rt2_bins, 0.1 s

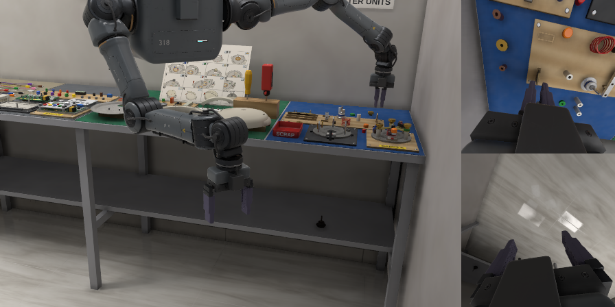R 586 -119 -3, 0 0 -100, 0 -100 0, 94. L 162 848 83, 0 -1 -100, -71 -70 1, 13. Base. Camera 1499 -656 531, -81 48 -34, 50 86 2

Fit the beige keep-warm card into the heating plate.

0 128 128 128 128 128 128 0 128 128 121 128 128 128 220 128 128 128
